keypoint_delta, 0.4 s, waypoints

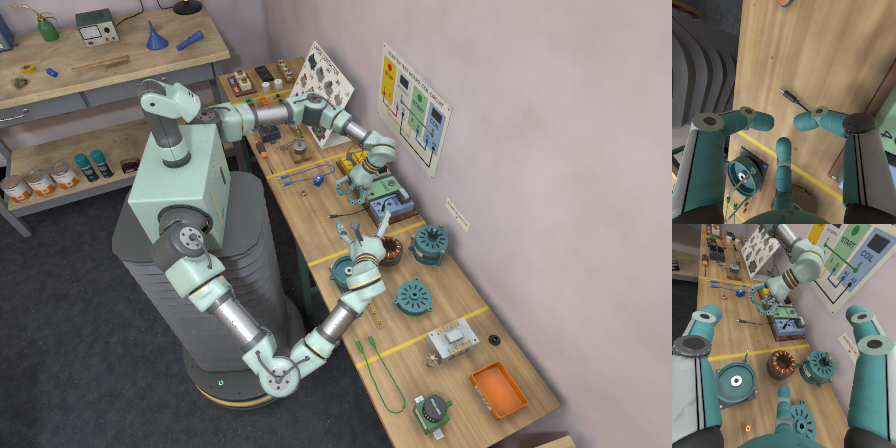R 86 918 707, 9 34 94, 98 11 -13, 142, tips 0 -82 147, 71 41 147, -71 41 147. L 30 1112 1012, -51 85 -9, 31 29 91, 25, tips 0 21 133, 18 -10 133, -18 -11 132. Base. Camera 1220, 0 78 62, 100 0 0

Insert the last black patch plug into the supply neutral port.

R500500500500500501500500500 L477573494492495497498498503t500501500i500500500m500500500 B500500500
